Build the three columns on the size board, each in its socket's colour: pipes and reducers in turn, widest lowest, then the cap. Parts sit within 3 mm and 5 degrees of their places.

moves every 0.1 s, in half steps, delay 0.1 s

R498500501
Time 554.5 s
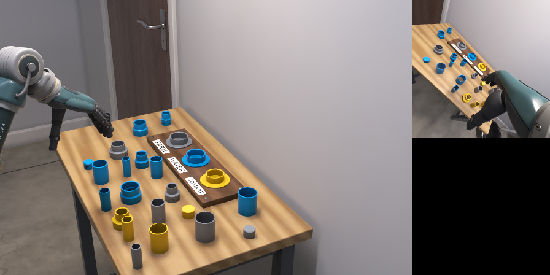C528 R429636513500600501580500560096t515488623i521606624m504606625r487607622l472604602e379650455

hold
Ri501500500r500489501l500498501
Ri502500500m501500500r500458494l502476507
Ri502500500m502500500r502437467l506446496
Rm502500500r503450448l507439468
Rr502477457l505462455
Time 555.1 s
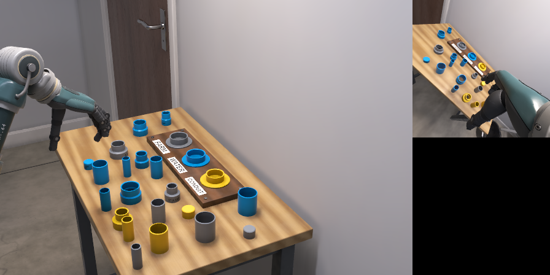C528 R429636513500600501580500560096t515488623i523605624m505606625r488562613l474577609e379650455

Rl501489465
Rl500500486
Ri500498501r500501495l500501494
R510510497t500506501i500491501m500494500e484498493
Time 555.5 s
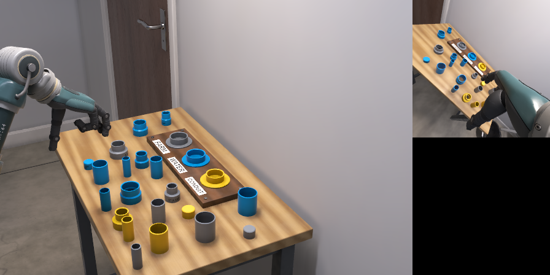C528 R429636513500600501580500560096t515488623i523606624m506606625r490539571l478538563e379650455

R530528488t500511501i500486501m500488500e467498486
R551548476t500511501i501488500m500488500e463506491
R567564468t500512500i501490500m500488500e468516500
R575572466t500506500i500496500m500495500e477518504
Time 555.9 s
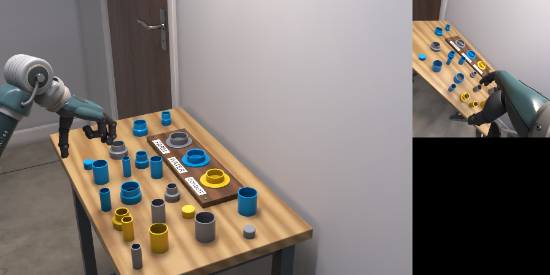C528 R435641510499600500580500560081t515498624i523592626m506596625r490540566l478539560e375650453

R576574465t500505500i500497500m500495500
R578574464t500504500m500499500l501500499e500520512
R578574464t500512500i500495500m500495500r500500498l501500498
R577572466t500502500i500499500m500499500r500500499l501500500
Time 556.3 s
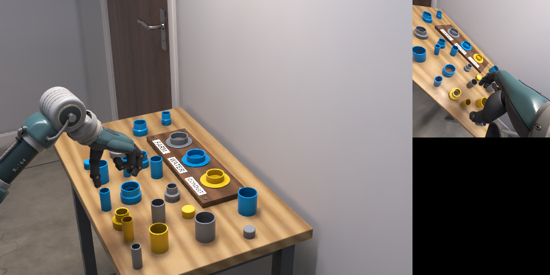C528 R451656502499600500580501560068t515505624i524587626m506589625r490540566l479539560e372653454

R577570466t500509500i500495500m500494500r500500498l500500499
R568562469t500496500i500502500m500499500r500500501l500500501
R553548475
R531530485m500502500
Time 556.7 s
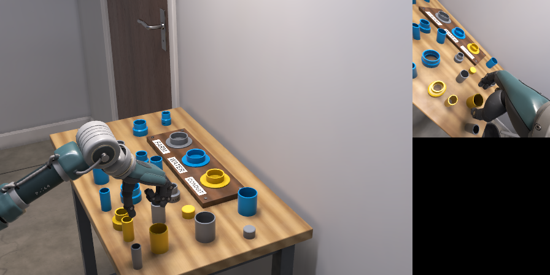C528 R466671495499600500580501560056t515513624i524583626m506584625r490540565l479539559e376653456

hold
hold
R498496501499500498500
R498498501
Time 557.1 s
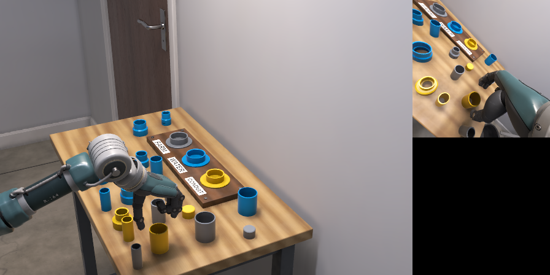C528 R471675493500600500580500560063t515508624i524586626m506586625r490540566l479539560e378653457

R499504503t500504500i500497500m500497500
R499520503t500509500i500492500m500491500
R498538501t500512500i500489500m500488500
R498544501t500511500i500488500m500488500
